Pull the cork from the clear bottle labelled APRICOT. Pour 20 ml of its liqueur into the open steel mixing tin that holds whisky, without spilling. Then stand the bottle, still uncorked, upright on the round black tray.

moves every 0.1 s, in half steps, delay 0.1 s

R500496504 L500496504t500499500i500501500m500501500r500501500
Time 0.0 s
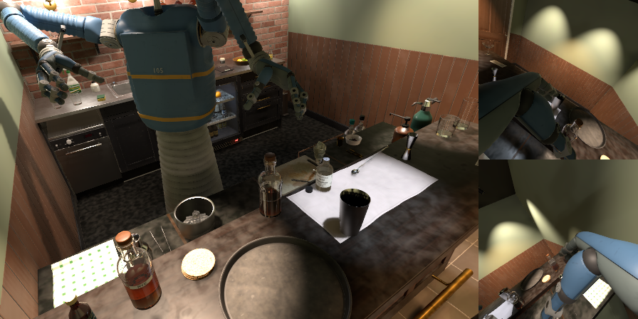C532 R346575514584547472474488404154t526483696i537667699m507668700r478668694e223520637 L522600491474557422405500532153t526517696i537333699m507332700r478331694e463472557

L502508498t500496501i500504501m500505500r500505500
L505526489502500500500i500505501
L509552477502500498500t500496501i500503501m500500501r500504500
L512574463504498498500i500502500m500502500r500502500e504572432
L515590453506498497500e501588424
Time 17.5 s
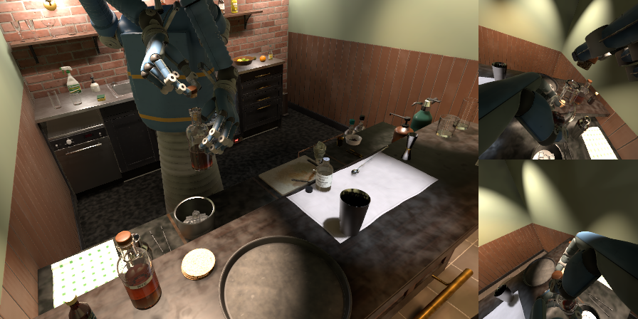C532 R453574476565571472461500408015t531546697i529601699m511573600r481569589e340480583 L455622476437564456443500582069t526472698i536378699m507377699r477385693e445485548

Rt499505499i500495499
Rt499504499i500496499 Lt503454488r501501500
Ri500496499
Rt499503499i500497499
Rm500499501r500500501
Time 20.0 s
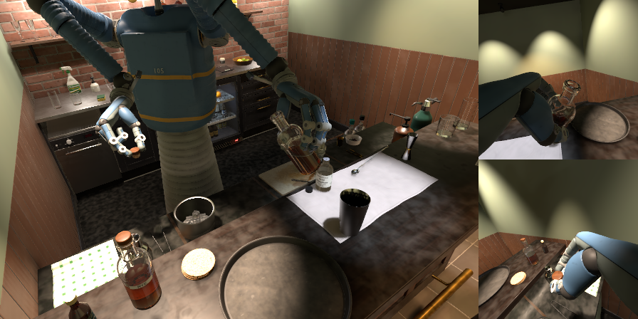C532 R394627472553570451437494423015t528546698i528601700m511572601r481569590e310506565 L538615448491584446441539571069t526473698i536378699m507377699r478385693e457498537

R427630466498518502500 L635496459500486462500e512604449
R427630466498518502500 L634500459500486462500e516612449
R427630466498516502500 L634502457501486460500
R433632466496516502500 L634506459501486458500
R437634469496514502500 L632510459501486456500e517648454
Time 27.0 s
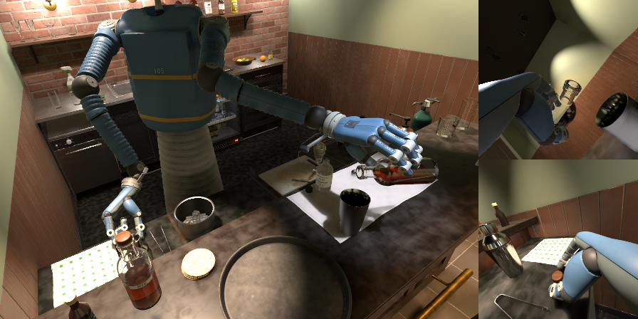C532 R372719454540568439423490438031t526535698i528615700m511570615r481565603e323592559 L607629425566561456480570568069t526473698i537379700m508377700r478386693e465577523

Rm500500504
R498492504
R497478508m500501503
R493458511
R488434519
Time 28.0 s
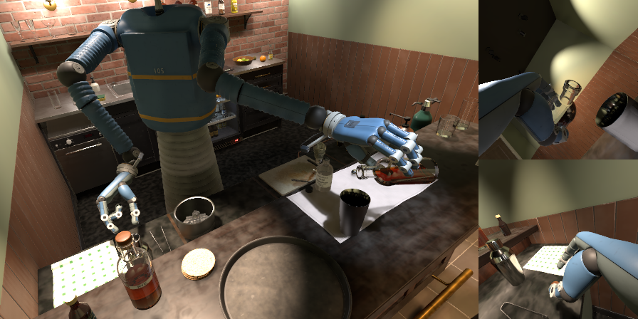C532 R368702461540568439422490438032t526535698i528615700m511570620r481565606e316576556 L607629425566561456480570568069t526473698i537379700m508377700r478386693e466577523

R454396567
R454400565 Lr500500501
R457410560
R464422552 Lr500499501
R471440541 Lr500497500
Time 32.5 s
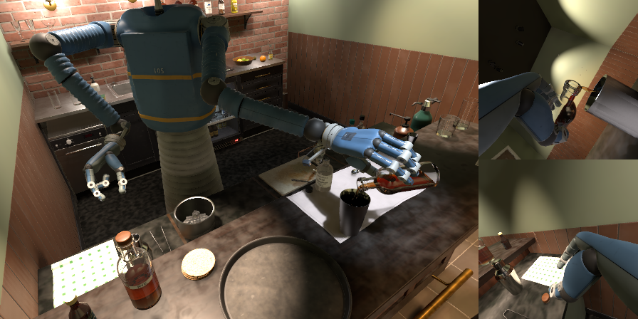C532 R357676477540568439423490438032t526535698i528615700m511570620r481565606e300547556 L609636425573553457490571570069t526473698i537379700m508377700r478386693e467593527

hold
hold
Lr501502500
hold
hold
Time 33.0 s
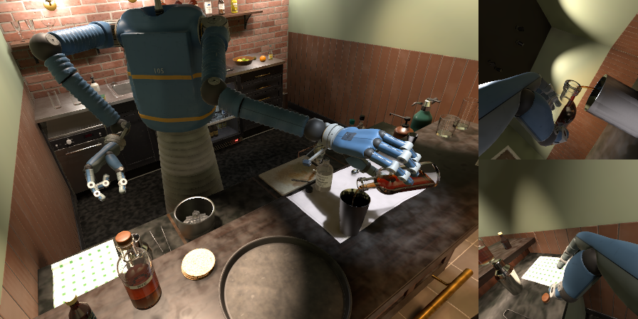C532 R358676477540568439423490438032t526535698i528615700m511570620r481565606e300547556 L609636425573553457490571570069t526473698i537379700m508377700r478386693e467593527

Lr500499500
hold
hold
Lr500503499
hold
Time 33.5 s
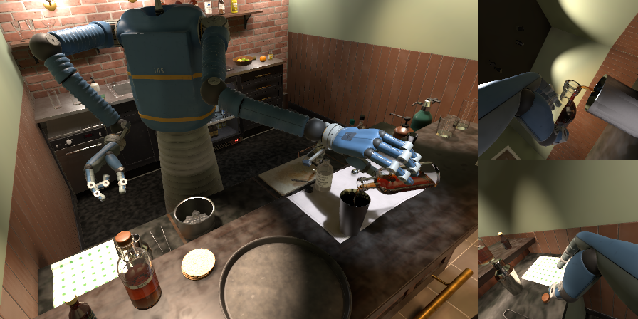C532 R358676477540568439423490438032t526535698i528615700m511570620r481565606e300547556 L609636425573553457490571570069t526473698i537379700m508377700r478385693e467593527

hold
hold
hold
hold
hold
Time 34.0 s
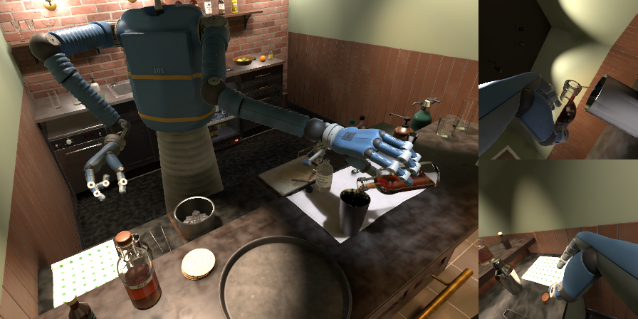C532 R358676477540568439423490438032t526535698i528615700m511570620r481565606e300547556 L609636425573553457490571570069t526473698i537379700m508377700r478386693e467593527

hold
L497488506
L499486506500500502500
L499480506500500504500
L499476506497500508500t502454488
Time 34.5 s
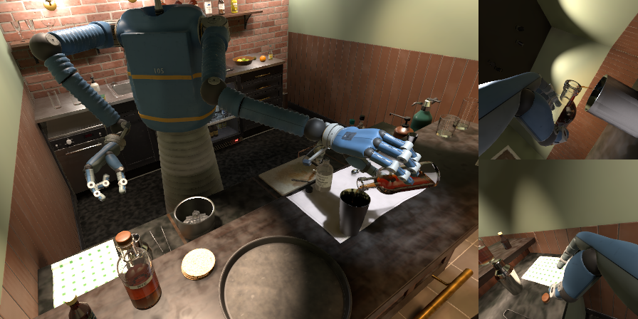C532 R358676477540568439423490438032t526535698i528615700m511570620r481565606e300547556 L609636425573553457489571570069t526473698i537379700m508377700r478386693e467592527

L499474506497498510500
L500472504497498512500
L500472504499500512500
L500472504499500510500
L497476506499500508500e519484494
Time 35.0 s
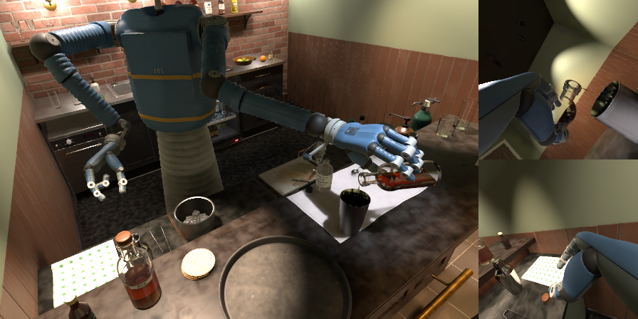C532 R358676477540568439423490438032t526535698i528615700m511570620r481565606e300547556 L609633425569557457484571569069t526473698i537379700m508377700r478386693e468586525

Le514496498
hold
L496488504
hold
hold
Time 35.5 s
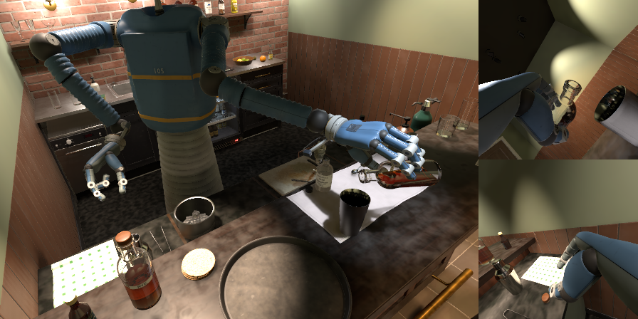C532 R358676477540568439423490438032t526535698i528615700m511570620r481565606e300547556 L609631425567560456482571568069t526473698i537379700m508377700r478387693e468582524

Lm501517495r500501500
hold
hold
hold
hold
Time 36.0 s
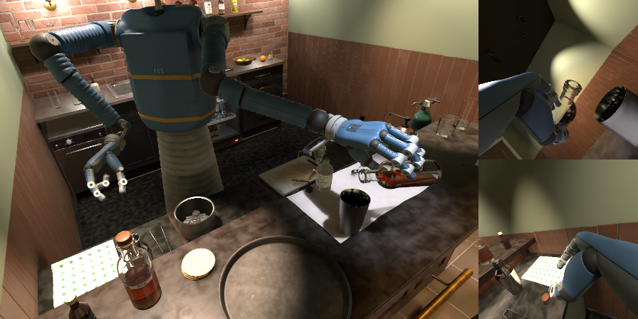C532 R358676477540568439423490438032t526535698i528615700m511570620r481565606e300547556 L609631425568560456482571568069t526473698i538379700m508377700r478386693e468582524

hold
hold
hold
hold
hold
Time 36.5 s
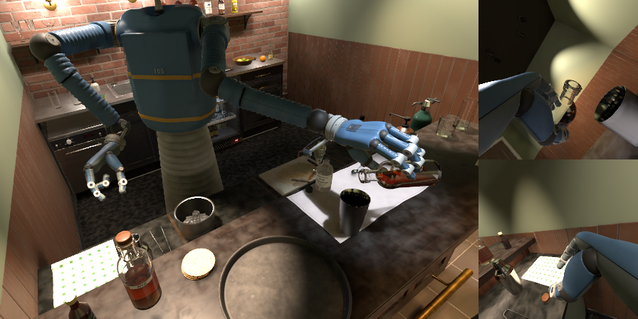C532 R358676477540568439423490438032t526535698i528615700m511570620r481565606e300547556 L609631425568559456482571568069t526473698i538379700m508377700r478386693e468582524

hold
Lt503453488
hold
hold
hold
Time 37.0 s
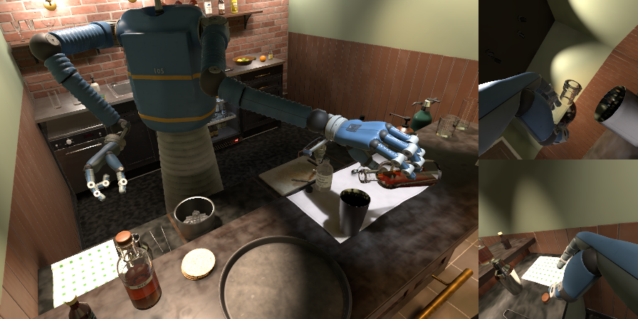C532 R358676477540568439423490438032t526535698i528615700m511570620r481565606e300547556 L609631425568559456482571568069t527473698i538379700m508377699r478387693e468582524

Lr500500501
hold
Lr500499500
Lr500497500
hold
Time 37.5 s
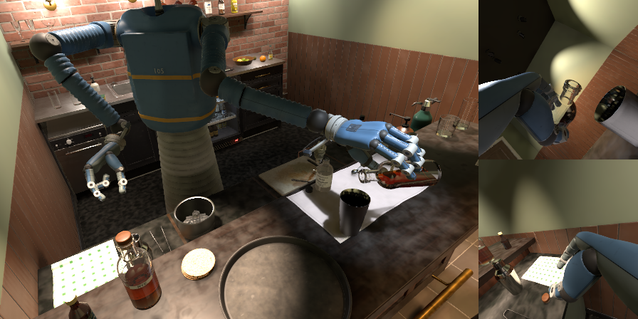C532 R358676477540568439423490438032t526535698i528615700m511570620r481565606e300547556 L609631425568559456482571568069t527473698i538379700m508377699r478386693e468582524

Lr500503499
Lr500506499
hold
Lr500499500
Lm500516495r500497501
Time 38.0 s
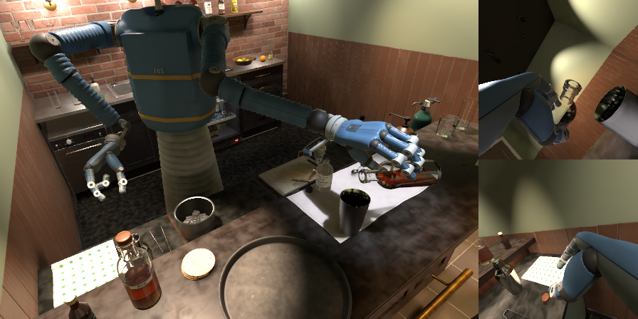C532 R358676477540568439423490438032t526535698i528615700m511570620r481565606e300547556 L609631425568559456482571568069t527473698i538379700m508377699r478387693e468582524

hold
Lr500501500
hold
hold
hold
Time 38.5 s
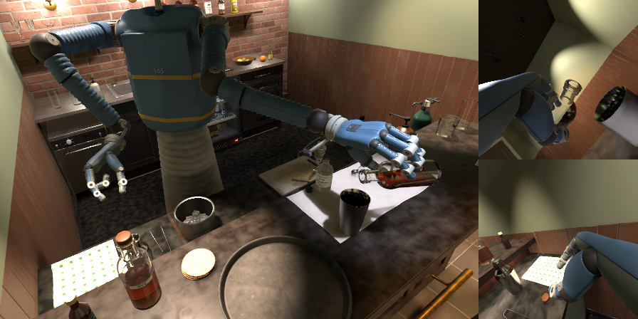C532 R358676477540568439423490438032t526535698i528615700m511570620r481565606e300547556 L609631425568559456482571568069t527473698i537379700m508377699r478386693e468582524

Lr500499500
hold
hold
Lr500502500
hold
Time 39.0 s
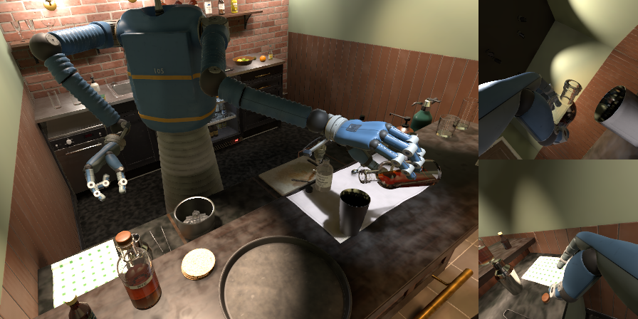C532 R358676477540568439423490438032t526535698i528615700m511570620r481565606e300547556 L609631425568559456482571568069t527473698i537379700m508377699r478385693e468582524

hold
Lr500498500
hold
hold
Lr500504499
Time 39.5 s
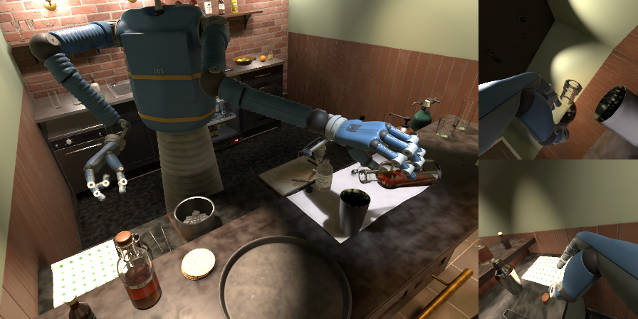C532 R358676477540568439423490438032t526535698i528615700m511570620r481565606e300547556 L609631425568559456482571568069t527473698i537379700m508377699r478385693e468582524

hold
hold
Lt501454488r500498501
hold
hold
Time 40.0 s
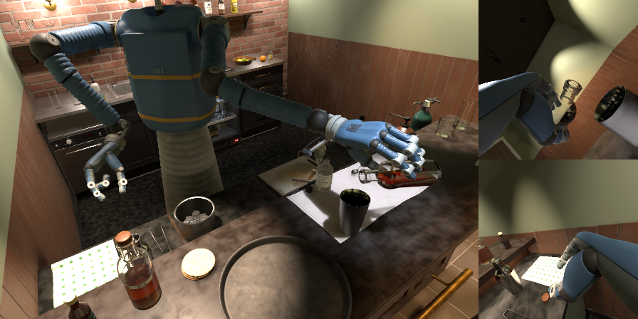C532 R358676477540568439423490438032t526535698i528615700m511570620r481565606e300547556 L609631425568559456482571568069t527473698i537379700m508377699r478387693e468582524

hold
hold
hold
hold
hold
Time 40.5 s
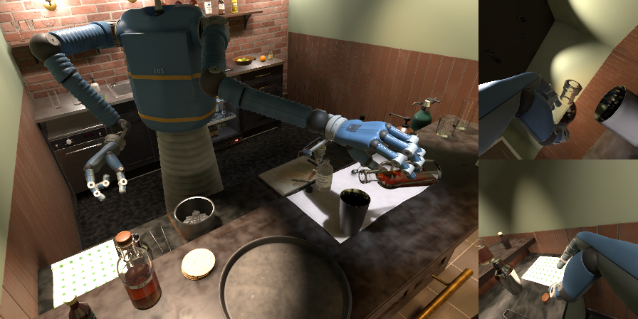C532 R358676477540568439423490438032t526535698i528615700m511570620r481565606e300547556 L609631425568559456482571568069t527473698i537379700m508377699r478385694e468582524

hold
hold
hold
hold
hold
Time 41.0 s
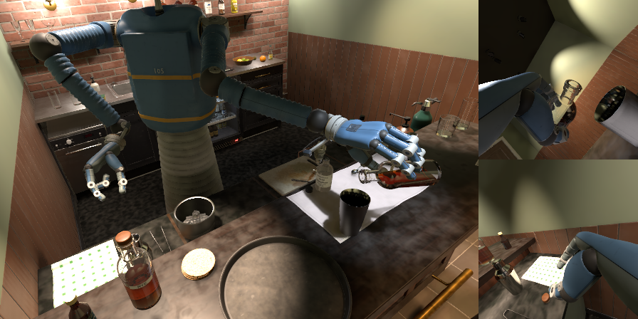C532 R358676477540568439423490438032t526535698i528615700m511570620r481565606e300547556 L609631425568559456482571568069t527473698i537379700m508377699r478385694e468582524

hold
hold
hold
hold
hold
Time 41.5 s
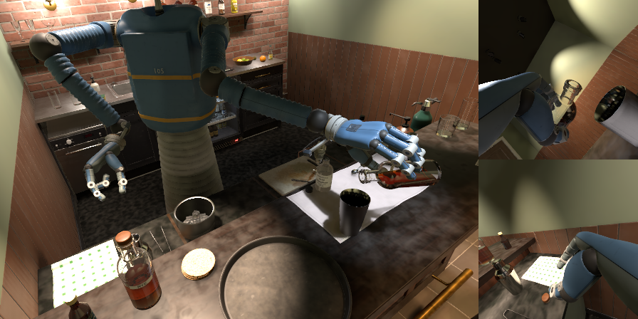C532 R358676477540568439423490438032t526535698i528615700m511570620r481565606e300547556 L609631425568559456482571568069t527473698i537379700m508377699r478385694e468582524

hold
hold
hold
hold
hold
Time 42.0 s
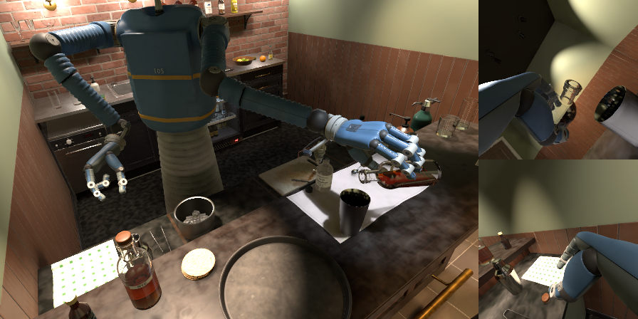C532 R358676477540568439423490438032t526535698i528615700m511570620r481565606e300547556 L609631425568559456482571568069t527473698i537379700m508377699r478385694e468582524

L497482506499500508500
L495472506496498518500
L491458505494496532500
L483450504493496542500
R498498504 L472444497493496547500
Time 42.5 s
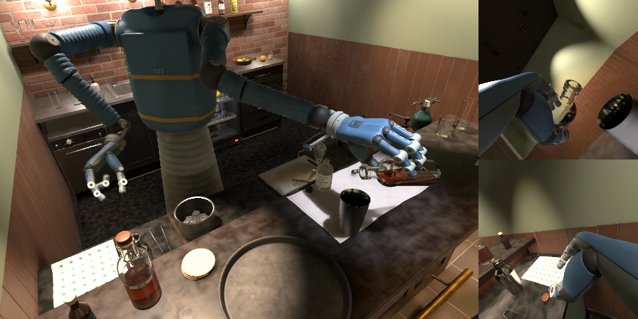C532 R358676477540568439423490438032t526535698i528615700m511570620r481565606e300547556 L609629425562565456474570567069t527473698i537379700m508377699r478385694e469575522

L459444491490496551500
L444448482490498553500e544344505
L430452474490498553500e545354513
L416454464490498551500
L402458459490498551500
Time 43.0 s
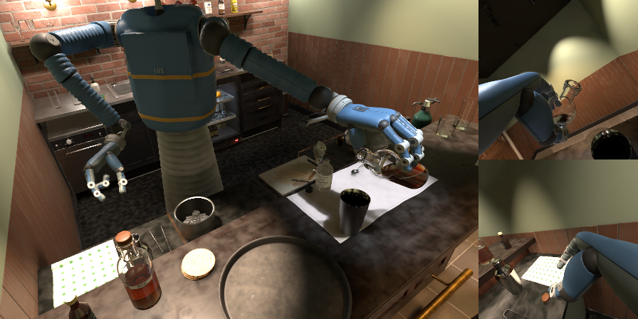C532 R358676477540568439423490438032t526535698i528615700m511570620r481565606e300548556 L599622421538579452450561562069t527473698i537379700m508377699r478385694e474544521

L389460451490498551500
L379464446488498551500
L372470441488498549500
L368476437489498545500
L366484436489496541500
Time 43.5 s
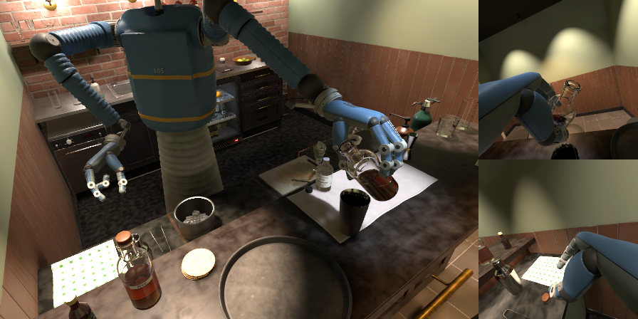C532 R358676477540568439423490438032t526535698i528615700m511570620r481565606e300548556 L579618412514584447432547556069t526473698i537379700m508377699r478385694e479519527

L367488434490496537500
L365492434490496535500t503454489i499527494r500501499
L365494434490496535500e483518490
L365496434490494535500r500502499e483526486
L365500434490494533500r500504499
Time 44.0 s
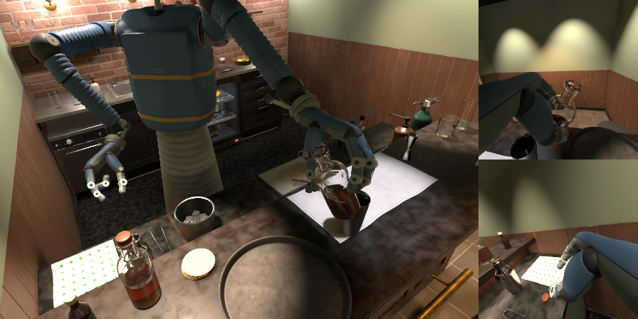C532 R358677477540568439423490438032t526535698i528615700m511570620r481565606e301548556 L550617397493581441419530550069t525473698i537379700m507377699r478385693e476513529

L366512436490494533500
L370526439488494535500
L382552444488494535500r501501500
L397578452488494533500
L420606463491494529500
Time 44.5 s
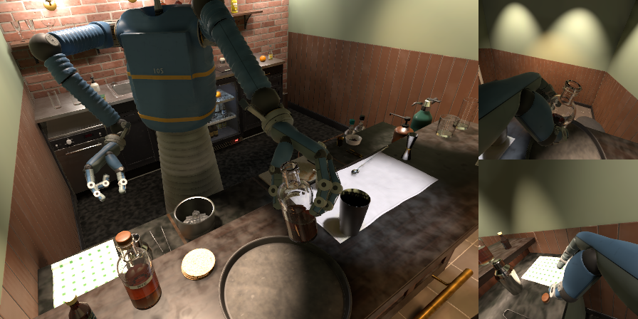C532 R357676477540568439423490438032t526535698i528615700m511570620r481565606e301547556 L527621385479574436412515545069t525473698i537379700m507377699r478386693e470517527

L438624475491496525500
L459622485494496519500
L476608495494498513500
L488582503
L493558507
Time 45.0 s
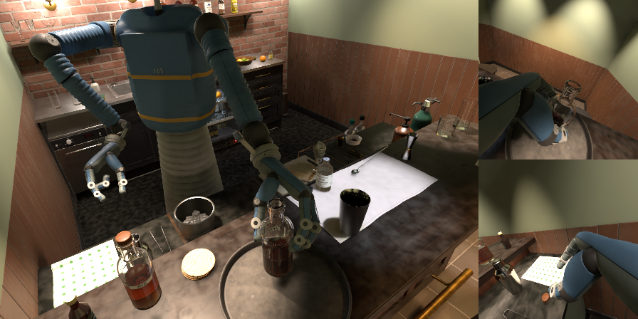C532 R358677477540568439423490438032t526535698i528615700m511570620r481565606e301547556 L514643378470567432409502542069t525473698i537379700m507377699r478386693e470536522

L497532508
hold
Lt505454488i499527494r500503500
hold
hold
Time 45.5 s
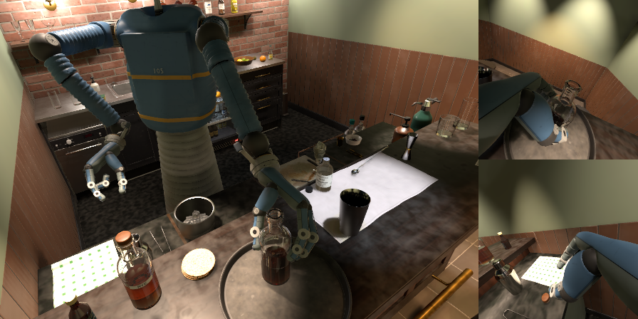C532 R357676477540568439423490438032t526535698i528615700m511570620r481565606e301547556 L513652378469566432409501542069t525473698i537379700m507377699r478386693e471544521

Lt505454489r500499500
hold
L499492506
L501492506r500503500
hold
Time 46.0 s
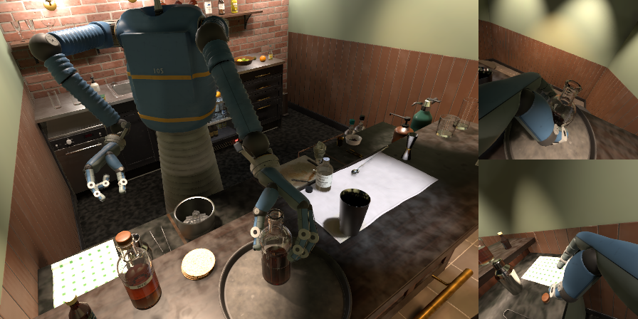C532 R358676477540568439423490438032t526535698i528615700m511570620r481565606e301547556 L513652378469566432409501542069t526473698i537379700m507377699r478385693e471544521

hold
L499492506r500498500
hold
hold
L497494506r500504499
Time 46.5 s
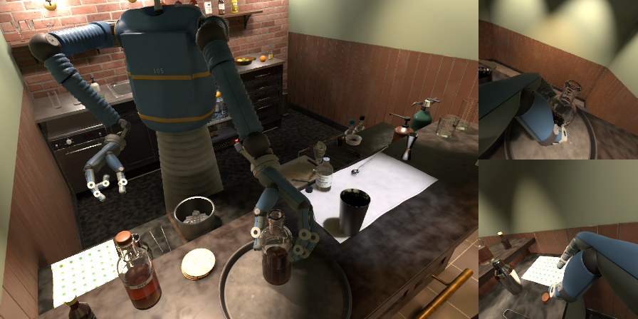C532 R358676477540568439423490438032t526535698i528615700m511570620r481565606e301547556 L514652378469566432409501542069t526473698i537379700m507377699r478384694e471544521

L497498506r501506499
L497502506
L499506506r501500500
L499506506
L499506506
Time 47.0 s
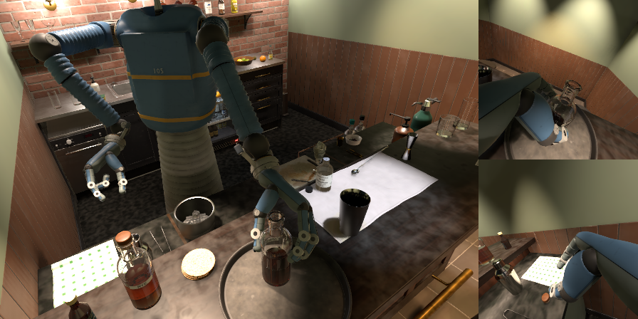C532 R358676477540568439423490438032t526535698i528615700m511570620r481565606e301547556 L513654378469566432409501542069t526473698i537379700m507377699r478386693e471545521

L499506506r500502500
L497506506e498550498
L497506506
L497508506r500499500
L497490506
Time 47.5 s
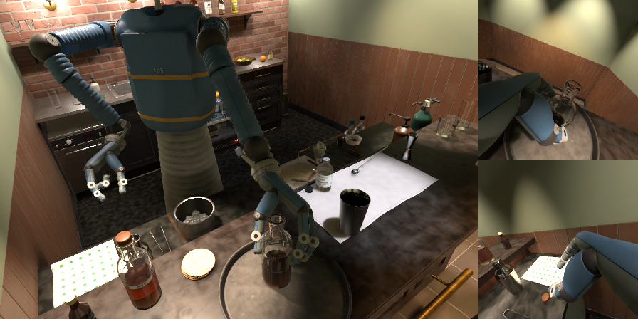C532 R358676477540568439423490438032t526535698i528615700m511570620r481565606e301547556 L514656378469566432409501542069t526473698i537379700m507377699r478386693e471548521

hold
Lr500503500
L497490506
hold
Lr500497500
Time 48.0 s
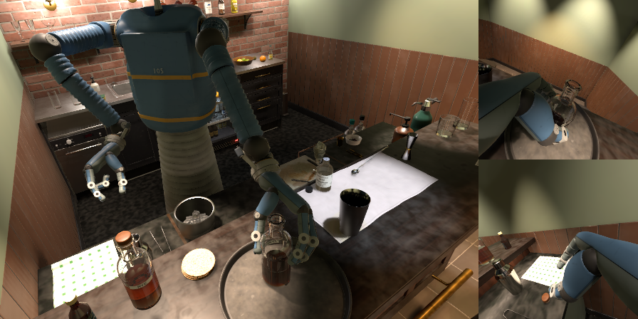C532 R358677477540568439423490438032t526535698i528615700m511570620r481565606e301548556 L514656378469566432409501542069t527473698i537379700m507377699r478386694e470548521

L498494504t502471495i499517497m501510497r500498500
Lt500495500i500503500m500502500r500501500
Lt500501500i500499500m500499500r500501500
Lt500502500i500498500m500498500r500499500
Lt501502500i500497500m500496500r500496500
